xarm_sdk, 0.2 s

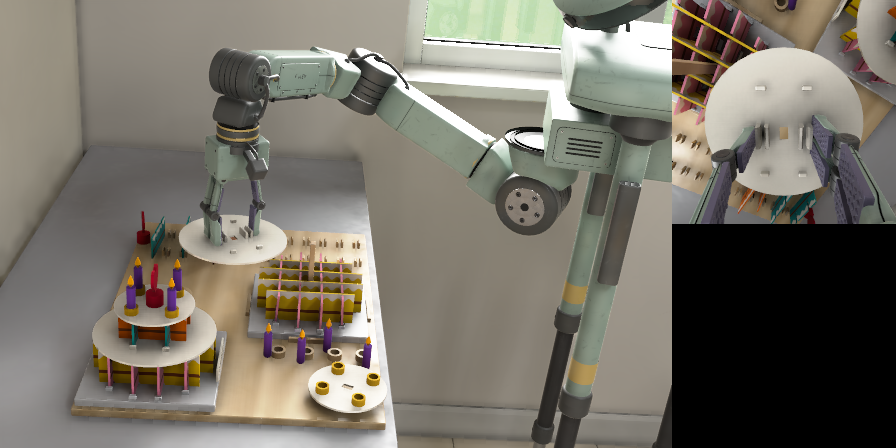R 690 264 949, 1 0 -100, 76 65 1, 56. Camera 336 1499 1570, 14 -89 -43, -98 -19 7
arm.set_servo_cartesian([689.7, 264.3, 949.2, 179.4, 0.6, 130.2])
arm.set_gripper_position(398)

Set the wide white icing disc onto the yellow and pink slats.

arm.set_servo_cartesian([650.7, 259.4, 965.7, 179.8, 0.2, 121.2])
arm.set_gripper_position(390)
